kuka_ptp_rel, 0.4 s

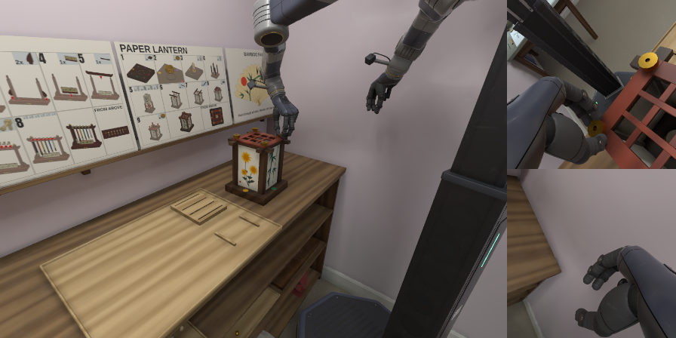R joints -97 76 139 132 -24 -33 -30, 303 -199 328, 0 0 -100, 83 -56 0, 34, tips 15 23 125, 24 71 126, 6 71 125, -10 40 67, -21 39 60. L joints 6 65 -102 35 105 -95 -150, 455 111 232, 0 0 -100, 100 2 0, 17, tips 17 -29 124, 24 -61 125, 6 -62 125, -10 -43 56, -22 -41 51. Torso joints 836. Base. Camera -256 693 498, 76 -49 -41, -53 -85 3

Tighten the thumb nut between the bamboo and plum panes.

R: PTP_REL {A1 0.05, A2 -0.02, A3 -0.04, A4 -0.02, A5 -0.03, A6 -0.04, A7 -0.01}
R: GRIP(33.8)
L: PTP_REL {A1 -0.06, A2 0.00, A3 0.01, A4 -0.10, A5 0.01, A6 -0.02, A7 -0.04}
L: GRIP(31.8)
L: SET_thumb({thumb_x 0.7, thumb_y 14.4, thumb_z 1.9})
L: SET_index({index_x 0.7, index_y -12.9, index_z 1.2})
L: SET_middle({middle_x 0.3, middle_y -13.3, middle_z 1.8})
L: SET_ring({ring_x 0.4, ring_y 0.6, ring_z 2.5})
L: SET_little({little_x -0.4, little_y 0.0, little_z 2.0})
